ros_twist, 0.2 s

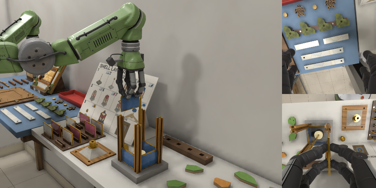R 570 -238 262, 0 1 -100, -22 98 1, 0, tips 18 -7 147, 18 8 147, -18 8 146, -18 -8 147. L 359 401 224, 0 0 -100, 0 -100 0, 126, tips 18 74 147, 18 -74 147, -18 -74 147, -18 74 147. Base. Camera 158 -1080 561, 45 84 -30, 88 -47 1

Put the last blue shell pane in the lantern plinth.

right_twist: {linear: {x: 0.003, y: -0.012, z: -0.030}, angular: {x: -0.01, y: -0.01, z: -0.08}}
right_gripper: {position: 0.000}
right_thumb: {thumb_x: 0.000, thumb_y: 0.000, thumb_z: 0.000}
right_index: {index_x: 0.000, index_y: 0.000, index_z: 0.000}
right_middle: {middle_x: 0.000, middle_y: 0.000, middle_z: 0.000}
right_ring: {ring_x: 0.000, ring_y: 0.000, ring_z: 0.000}
left_twist: {linear: {x: 0.000, y: 0.000, z: 0.000}, angular: {x: 0.00, y: 0.00, z: 0.00}}
left_gripper: {position: 0.126}
left_thumb: {thumb_x: 0.000, thumb_y: 0.000, thumb_z: 0.000}
left_index: {index_x: 0.000, index_y: 0.000, index_z: 0.000}
left_middle: {middle_x: 0.000, middle_y: 0.000, middle_z: 0.000}
left_ring: {ring_x: 0.000, ring_y: 0.000, ring_z: 0.000}
cmd_vel: {linear: {x: 0.000, y: 0.000}, angular: {z: 0.00}}
